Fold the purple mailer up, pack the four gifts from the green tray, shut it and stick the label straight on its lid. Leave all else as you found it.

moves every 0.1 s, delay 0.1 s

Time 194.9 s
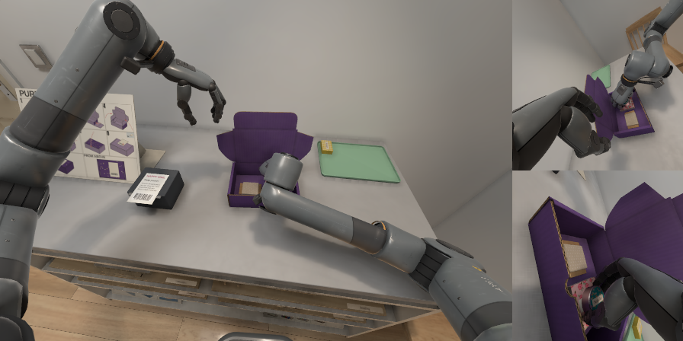C546 R513626357533593517454500589044t517514624i526575625m506576625r485569621e584599282 L463564361500600500405500468040t517482624i526426625m506425625r485425621e395565297

hold
R500500500
Rt501513499i499493499m500495499
R500499500t500504500i500498500m500498500
Rt500499500i500501500m500501500
Rt500499500i500501500m500501500r500502500
Rt500499500i500502500m500502500r500503500
Rt500498500i500502500m500503500r500504500
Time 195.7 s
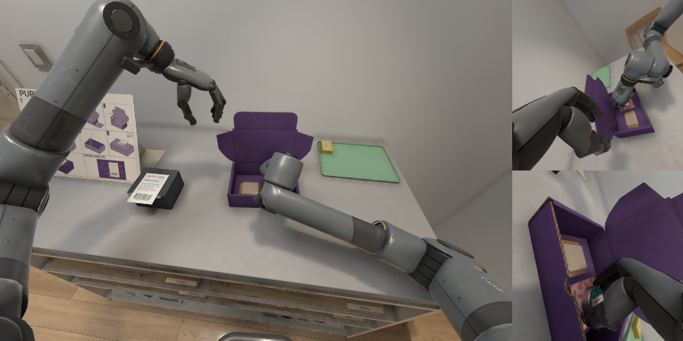C545 R513626357533593517454500589048t517512624i526577625m506578625r485570621e584599282 L463564361500600500405500468040t517482624i526426625m506425625r485425621e395565297

Rt500496500i500505500m500505500r499506500
Rt500498500r499510500
Rt500500499
Rt500502500
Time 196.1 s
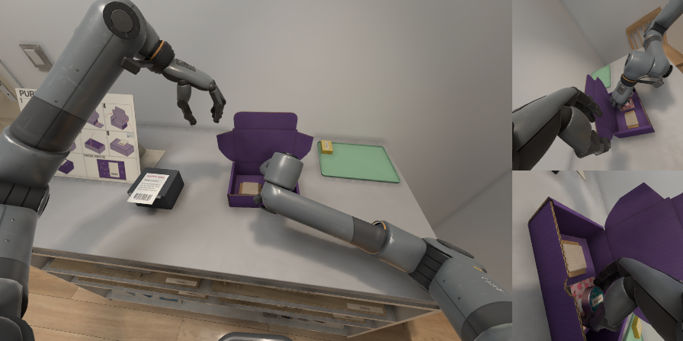C545 R513626357533593517454500589055t517510624i527581625m506582625r485579621e584599282 L463564361500600500405500468040t517482624i526426625m506425625r485425621e395565297

Rm500500499
Rr500501500
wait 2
R500487499
R500472498t500497500i500503500m500503500r500503500
